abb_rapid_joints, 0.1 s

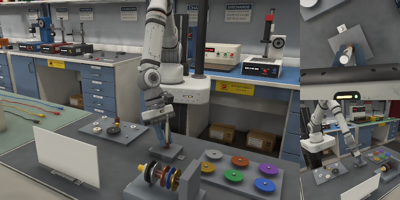R joints -1 42 107 53 25 80, 635 88 47, 25 34 -91, 81 -59 0, 20. Torso joints 504. Base. Camera 1400 226 466, -92 -23 -32, -25 97 0
MoveAbsJ [-1.3,41.9,106.8,52.6,24.9,80.4], vmax, fine, tool0;
g_MoveTo 20.2;
Set_torso [503.8];
Set_base [0.0,0.0,0.0];

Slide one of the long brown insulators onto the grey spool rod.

MoveAbsJ [-1.3,42.3,106.7,53.1,24.7,79.9], vmax, fine, tool0;
g_MoveTo 15.4;
Set_base [-0.2,0.0,0.0];
